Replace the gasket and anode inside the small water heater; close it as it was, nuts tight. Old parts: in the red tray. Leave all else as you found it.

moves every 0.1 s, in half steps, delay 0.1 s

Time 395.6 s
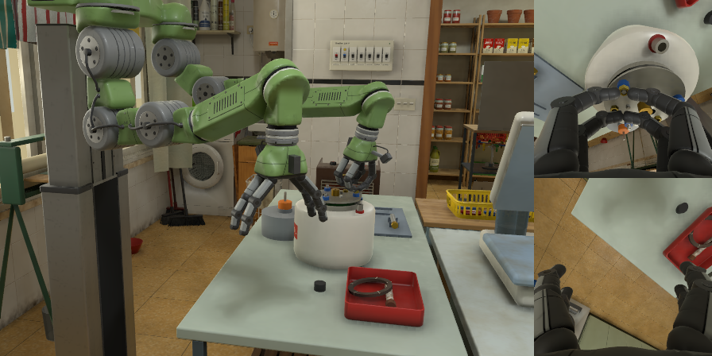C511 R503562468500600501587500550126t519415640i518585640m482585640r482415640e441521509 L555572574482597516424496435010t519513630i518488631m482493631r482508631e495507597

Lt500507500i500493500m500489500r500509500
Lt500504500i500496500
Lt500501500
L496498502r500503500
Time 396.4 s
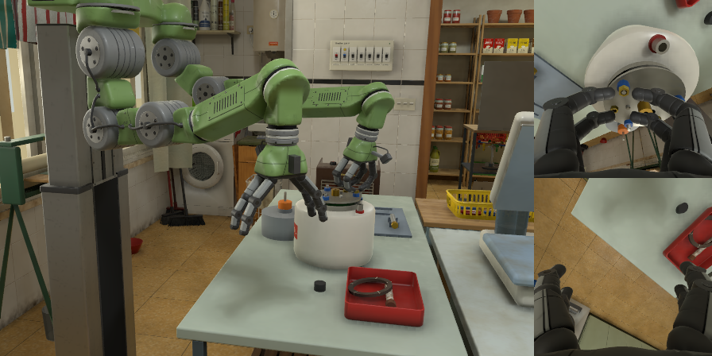C511 R503562468500600501587500550126t519415640i518585640m482585640r482415640e441521509 L555572573483597515426497433020t519518630i518482631m482482631r482518630e495508597

L490502497499440488500
L489500495499412494500
L491500491500396498500
L495500488500390500500
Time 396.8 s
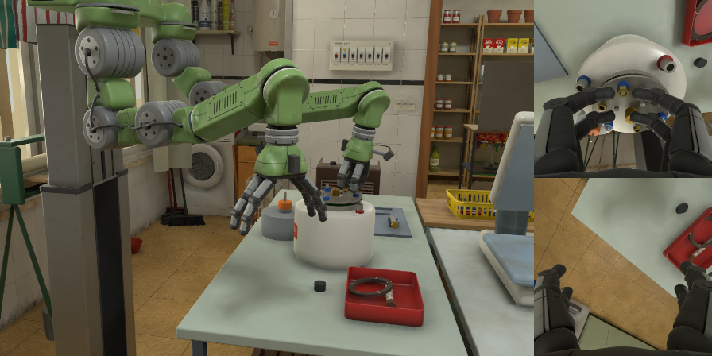C511 R503562468500600501587500550126t519415640i518585640m482585640r482415640e441521509 L553572571483598506466500406020t519518630i518482631m482482631r482518631e493513599

L499500488498390500500
L501498488498390500500
L501498490498390500500
L505498493500390500500
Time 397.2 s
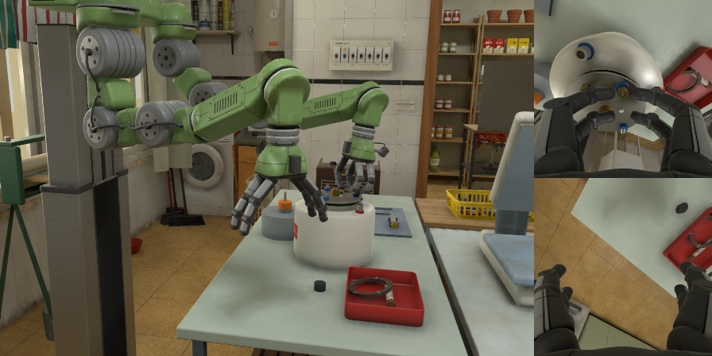C511 R503562468500600501587500550126t519415640i518585640m482585640r482415640e441521509 L554572567485598490554499416020t519518630i518482631m482482631r482518631e492523603

L507498493500390500500
L510498495498390500500
L512498497498390500500
L512498501498390500500
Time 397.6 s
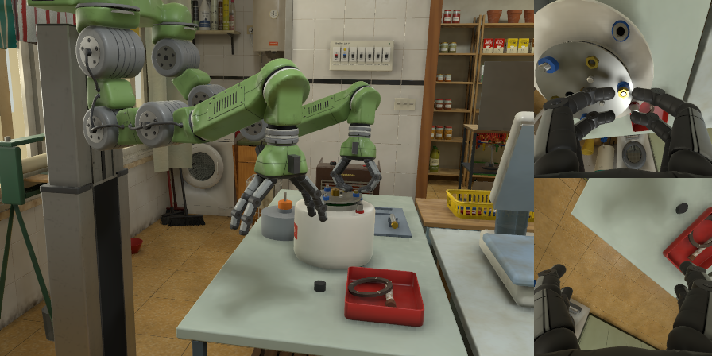C511 R503562468500600501587500550126t519415640i518585640m482585640r482415640e441521509 L557572566497598481598499482020t519518630i518482631m482482631r482518631e489532605

L510498503498390500500
L511498505500388500500
L511500509500388502500
L511498511498390500500
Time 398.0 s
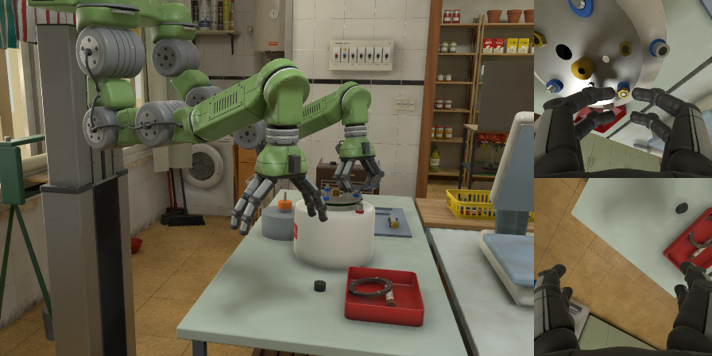C511 R503562468500600501587500550126t519415640i518585640m482585640r482415640e441521509 L560572566510598484586499551020t519518630i518482631m482482631r482518631e486536605

L507500513498390500500
L503498514500390500500
L502498516500390500500
L500498518500390500500
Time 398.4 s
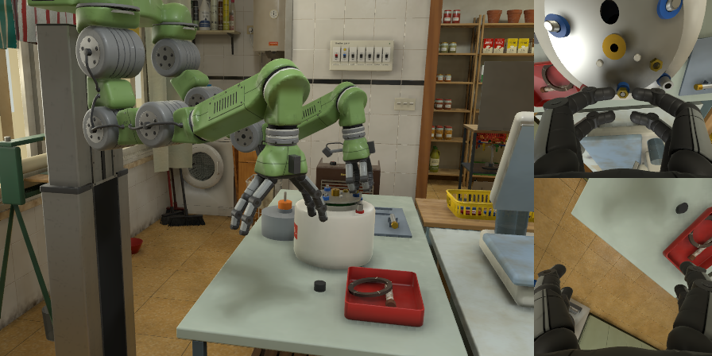C511 R503562468500600501587500550126t519415640i518585640m482585640r482415640e441521509 L562572569519598496522500597020t519518630i518482631m482482631r482518631e484538603

L496498517498390500500
L493498515498390500500
L491498515500390500500
L487500513500390500500
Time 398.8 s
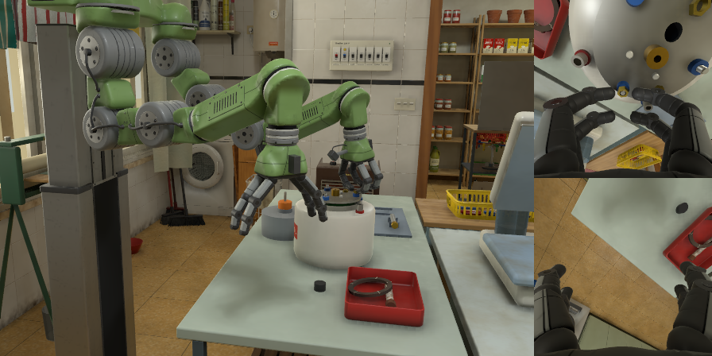C511 R503562468500600501587500550126t519415640i518585640m482585640r482415640e441521509 L561572573516598510445501583020t519518630i518482631m482482631r482518631e485536600

L487498511500400500500
L487498509500416500500
L491498507500444500500
L494498505500474500500
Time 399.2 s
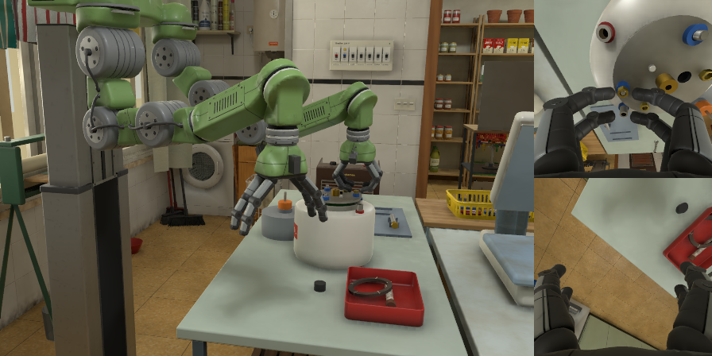C511 R503562468500600501587500550126t519415640i518585640m482585640r482415640e441521509 L559572574505598519404500526020t519518630i518482631m482482631r482518631e489531597

hold
hold
Lt500497500i500503500m500503500r500497500
Lt500495500i500505500m500505500r500495500
Lt500495500i500505500m500505500
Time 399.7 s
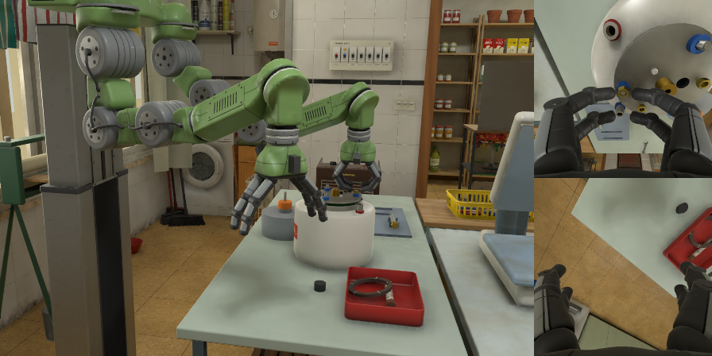C511 R503562468500600501587500550126t519415640i518585640m482585640r482415640e441521509 L559572574505598519403500524016t519516630i518484631m482484631r482516631e489530597

Lt500496500i500505500m500505500r500495500
Lt500497500i500505500m500505500r500495500
Lt500502500i500501500m500505500r500495500
Lm500505500r500495500
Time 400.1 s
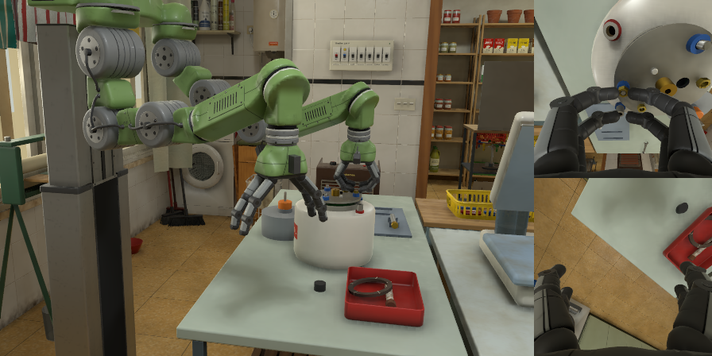C511 R503562468500600501587500550126t519415640i518585640m482585640r482415640e441521509 L559572574505598519403500524010t519513631i518488631m482490631r482510631e489530597

Li500499499m500505500r500495500
Li500500499m500505500r500495500
Lt500497499i500504498m500502498r500498498
Lt500495498i500508497m500505496r500496496
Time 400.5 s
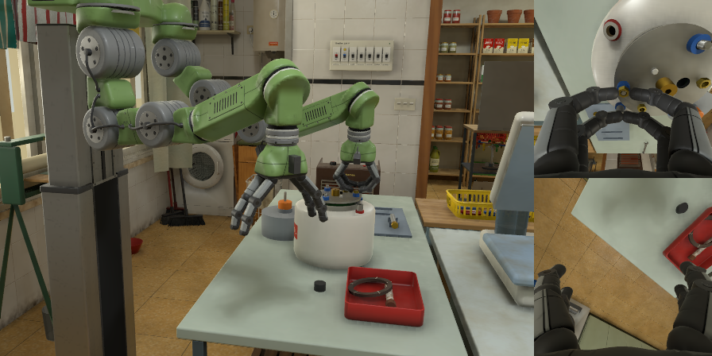C511 R503562468500600501587500550126t519415640i518585640m482585640r482415640e441521509 L559572574505598519403500524012t519515631i518487631m482493632r482507631e489530597

Lt500495498i500508497r500496496
L496498502498504500500t500496498i500508497m500506497r500495497
L498498502500524500500
L502498500500548500500i500508496
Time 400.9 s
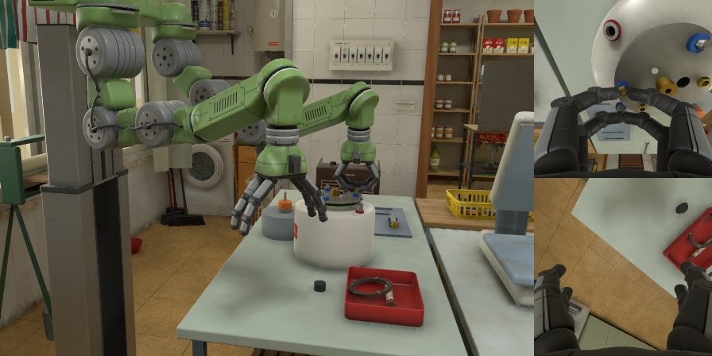C511 R503562468500600501587500550126t519415640i518585640m482585640r482415640e441521509 L559572574505598518404500527008t519512630i518488631m482494630r482506629e489530597

L504500498500576500500m500505497
L506500495500598500500t500497499
L505500491500608500500
L503500490500610500500
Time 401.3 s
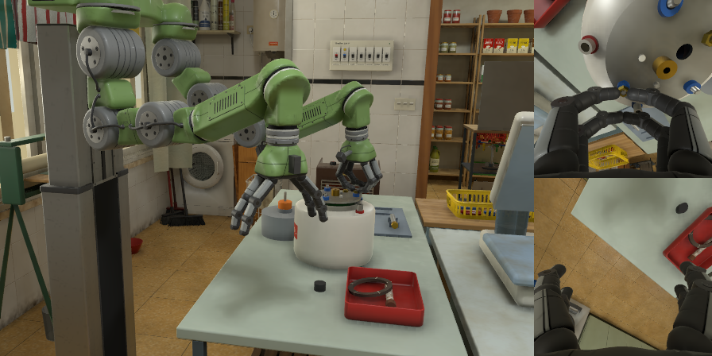C511 R503562468500600501587500550126t519415640i518585640m482585640r482415640e441521509 L561572572516598511443500582008t519512630i518488631m482495630r482506629e486535599

L501500490500610498500
L499500490500612498500
L495500490500612500500
L493500491502612500500
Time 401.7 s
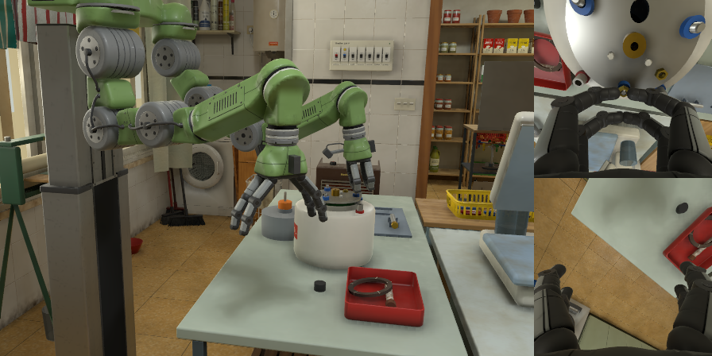C511 R503562468500600501587500550126t519415640i518585640m482585640r482415640e441521509 L562572569519598498511500599008t519512630i518488631m482495630r482506629e484537602

L489500491500612500500
L487502493500610500500
L485502495500610500500
L486502497500610500500
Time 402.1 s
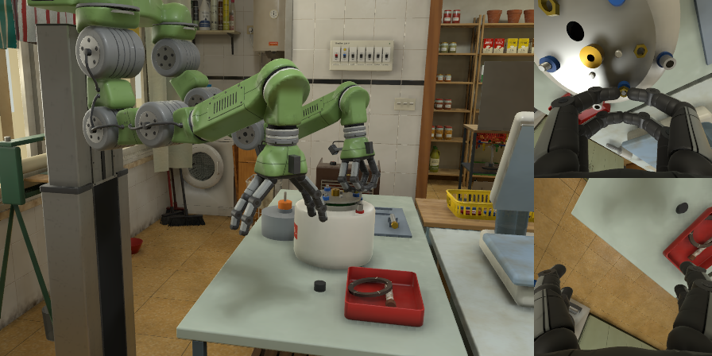C511 R503562468500600501587500550126t519415640i518585640m482585640r482415640e441521509 L560572566512598485580499560008t519512630i518489631m482495630r482506629e485537604

L484502500500610500500
L484500504500612500500e520476500
L484500506500610500500e522474498
L485502508500610500500
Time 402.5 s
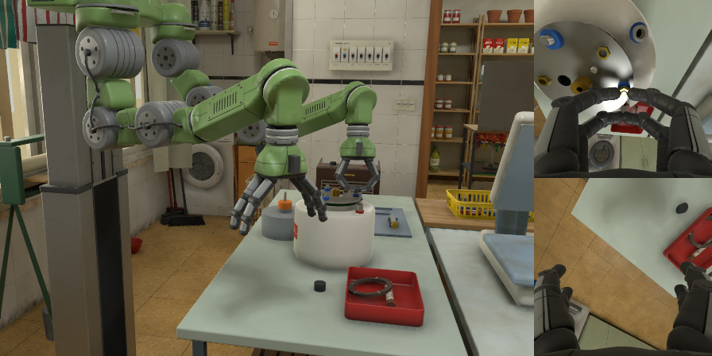C511 R503562468500600501587500550126t519415640i518585640m482585640r482415640e441521509 L556572566496598482596499473008t519512630i518489631m482495630r482506629e489531605

L485500512500610500500
L487500513500612500500
L489502515500612500500
L492500517500610500500
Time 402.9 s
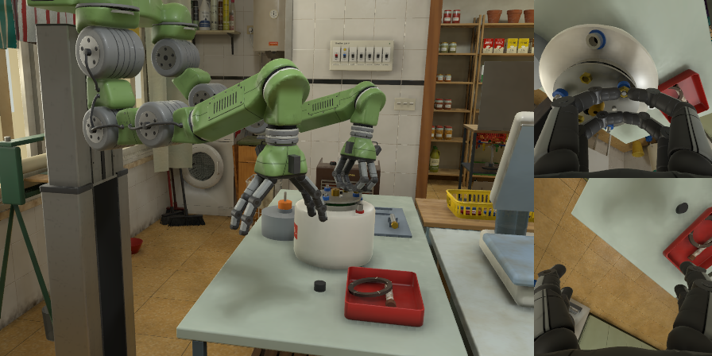C511 R503562468500600501587500550126t519415640i518585640m482585640r482415640e441521509 L554572568485598489555499417008t519512630i518489630m482495630r482506629e492525603

L494500517502610500500
L498500516502612500500
L500500516500612500500
L502500516500608500500
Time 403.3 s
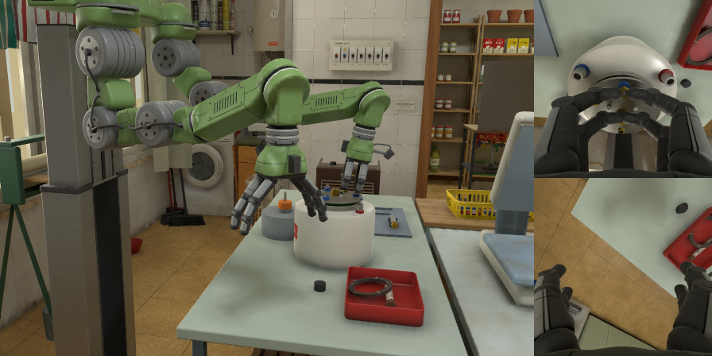C511 R503562468500600501587500550126t519415640i518585640m482585640r482415640e441521509 L553572572483598506467500405008t519513630i518489631m482495630r482506629e493514599

L503500514500592500500
L501500510502570500500
L499500506500540500500
L496500504500514500500
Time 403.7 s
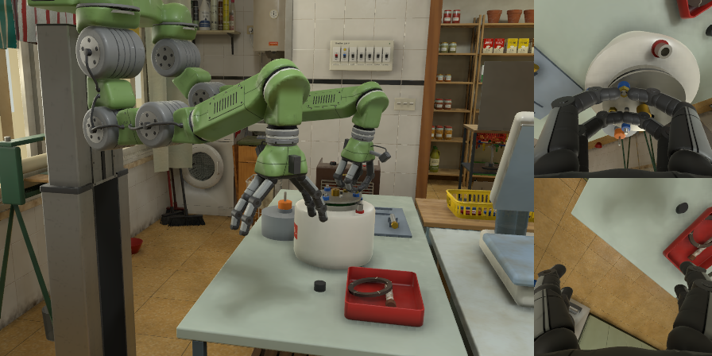C511 R503562468500600501587500550126t519415640i518585640m482585640r482415640e441521509 L555572573488598514424501435008t519512630i518489631m482495630r482506629e492511598

hold
L496500502500500500500
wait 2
Lt500497499i500506497m500504498r500496498
Lt500499500i500502499m500501500r500499500
Lt500501500i500499500m500499500r500501500
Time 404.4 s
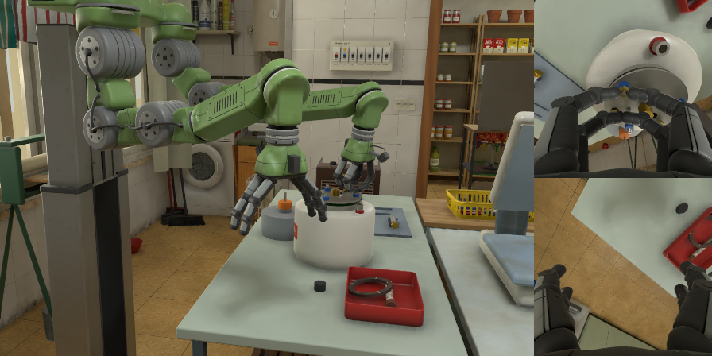C511 R503562468500600501587500550126t519415640i518585640m482585640r482415640e441521509 L555572573488598514424500435008t519513630i518488631m482493630r482508630e492511598

Lt500502500m500499500r500501500
Lt500503500i500498500m500498499r500502499
L496500504t500503500i500497500m500498499r500502499
Lt500505500i500494500m500493500r500507500
Li500493500m500490501r500509501
Lt500502500i500496500
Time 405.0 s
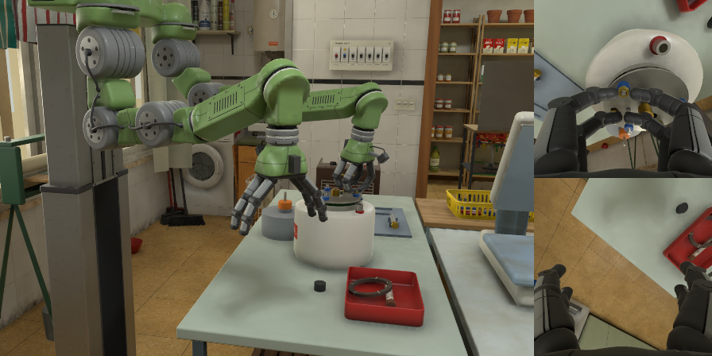C511 R503562468500600501587500550126t519415640i518585640m482585640r482415640e441521509 L554573574488598514424500435017t519517630i518484630m482489630r482512629e492512598

Li500499500
hold
Lm500499500
L496498502500496500500
L496498500500478500500
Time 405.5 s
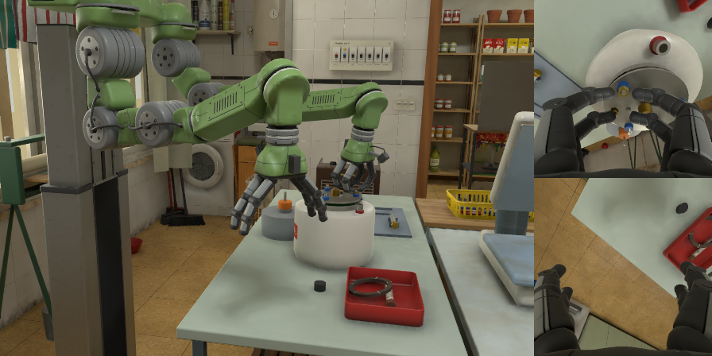C511 R503562468500600501587500550126t519415640i518585640m482585640r482415640e441521509 L555573574488598514424500435021t519518630i518482630m482482631r482517630e492512598

L494498497500454500500
L491498495498424500500
L491498491498402500500
L493500491500392500500
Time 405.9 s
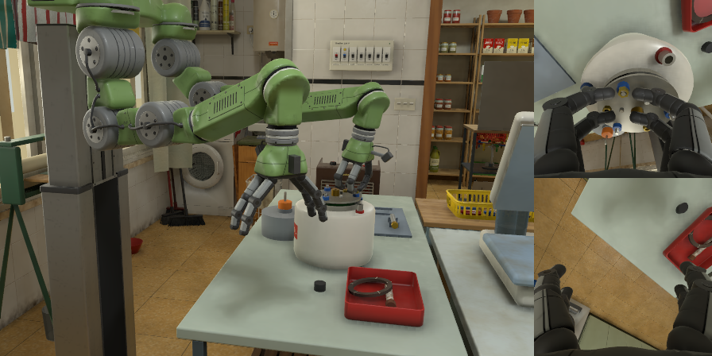C511 R503562468500600501587500550126t519415640i518585640m482585640r482415640e441521509 L554573572483598508457500410021t519518630i518482630m482482631r482518630e493514599

L495498490500390500500
L499498488498390500500
L501498488498390500500
L503500490498390500500
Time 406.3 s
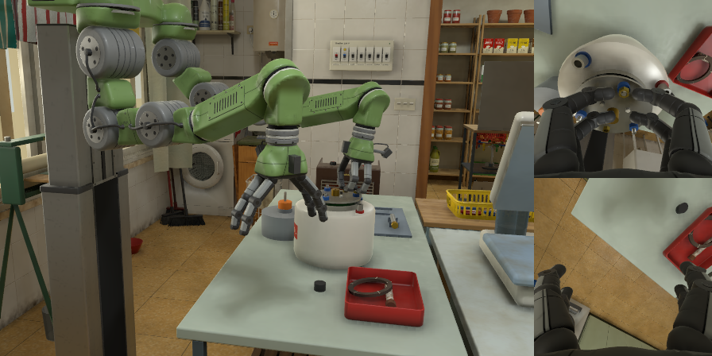C511 R503562468500600501587500550126t519415640i518585640m482585640r482415640e441521509 L553573569482598495526500403021t519518630i518482630m482482631r482518630e493520602

L507500491500390500500
L510498495500390500500
L510498497498388500500
L510498499498390500500
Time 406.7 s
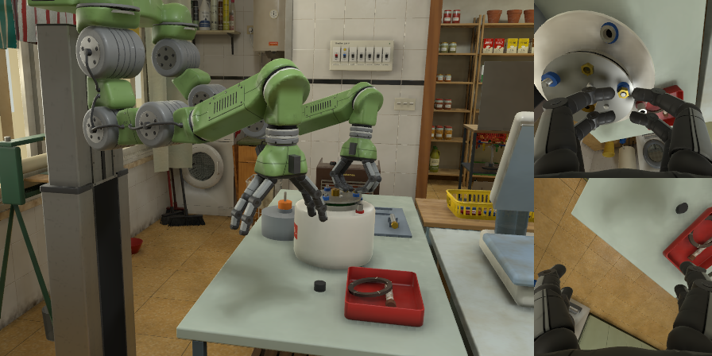C511 R503562468500600501587500550126t519415640i518585640m482585640r482415640e441521509 L556573566494598483592499462021t519518630i518482630m482482631r482518630e489531605

L512498501498390500500
L513498505500390500500
L511498507500388500500
L511498509498390500500
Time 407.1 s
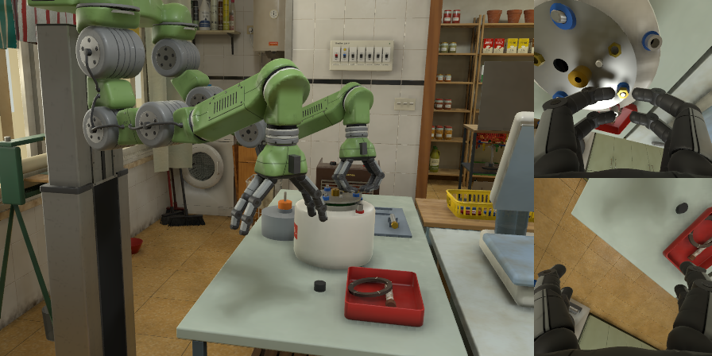C511 R503562468500600501587500550126t519415640i518585640m482585640r482415640e441521509 L559573566509598483591499541021t519518630i518482630m482482631r482518630e486537605

L509498511498390500500
L506500516500390500500
L504498516500390500500
L500498516498390500500
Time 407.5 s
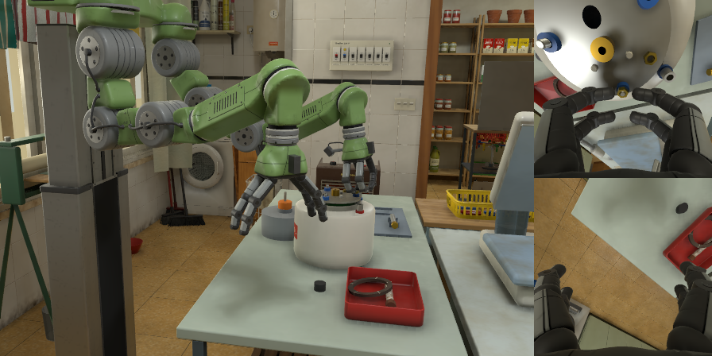C511 R503562468500600501587500550126t519415640i518585640m482585640r482415640e441521509 L562573569519598494533500595021t519518630i518482630m482482631r482518630e484538603

L498498516498388500500
L496498517500390500500
L492500517500390500500
L489498513498390500500
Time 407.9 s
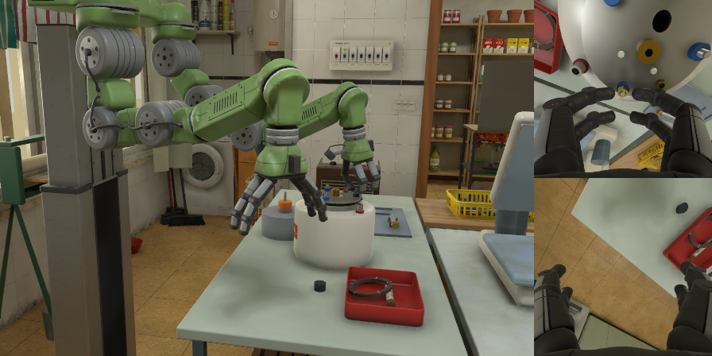C511 R503562468500600501587500550126t519415640i518585640m482585640r482415640e441521509 L562573572518598507463500593021t519518630i518482630m482482631r482518630e485536600

L487498511498394500500
L487498509500408500500
L489498507500428500500
L492498505500460500500
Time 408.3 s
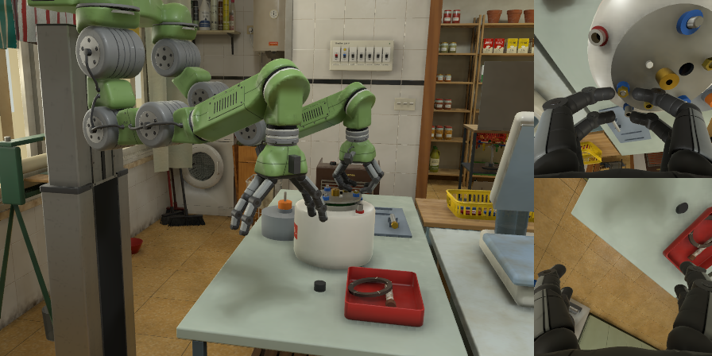C511 R503562468500600501587500550126t519415640i518585640m482585640r482415640e441521509 L559573574508598517409501541021t519518630i518482630m482482631r482518630e488532598

L494498505500486500500
hold
hold
Lt500497501i500503500m500503500r500498500
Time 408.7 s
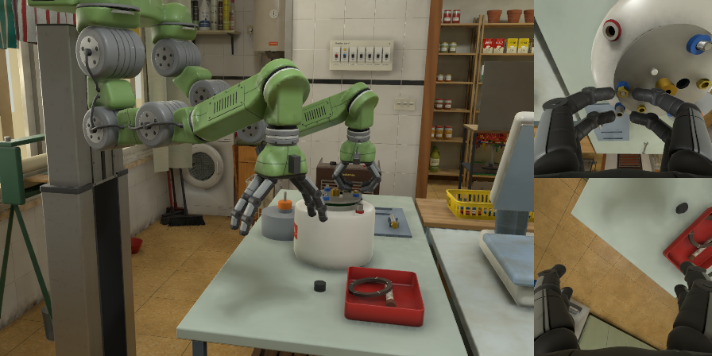C511 R503562468500600501587500550126t519415640i518585640m482585640r482415640e441521509 L558573574505598519403500524020t519518630i518482630m482482631r482518630e489531597

Lt500495500i500505500m500505500r500495500
Lt500495500m500505500
Lt500496500i500505500m500505500r500495500
Lt500497500i500505500m500505500r500495500
Lt500500501i500499500m500505500r500495500
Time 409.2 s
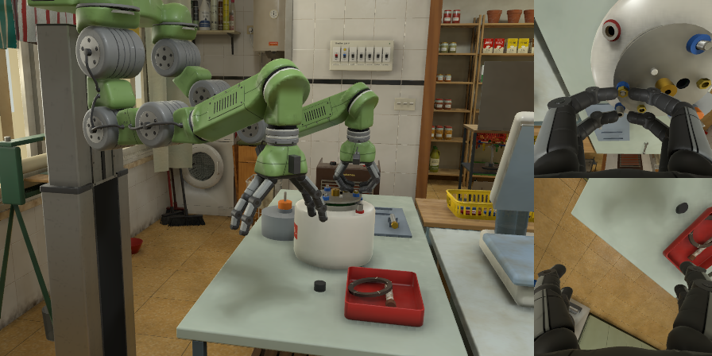C511 R503562468500600501587500550126t519415640i518585640m482585640r482415640e441521509 L559573574505598519403500524011t519513630i518486631m482487631r482513630e489531597

Lt500502500i500499500m500505500r500495500
Lm500505500r500495501
Lm500505500r500495501
Lt500497499i500504498m500502498r500498498
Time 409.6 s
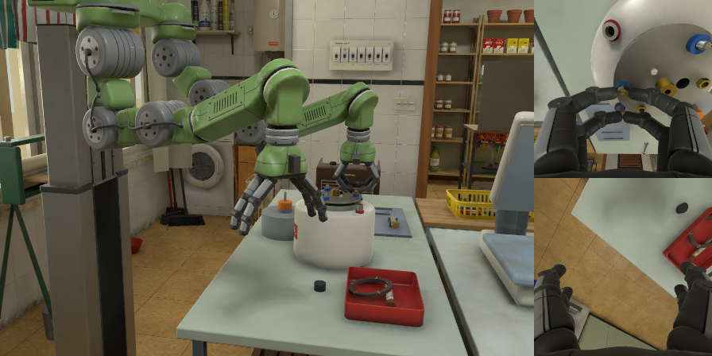C511 R503562468500600501587500550126t519415640i518585640m482585640r482415640e441521509 L558573574505598519403501524012t519514631i518486631m482493631r482507631e489531597

Lt500494498i500507497m500505496r500496496
Li500507496m500505495r500496495
L498498502500504500500t500495498i500507497m500506497r500495497
L500498502500522500500
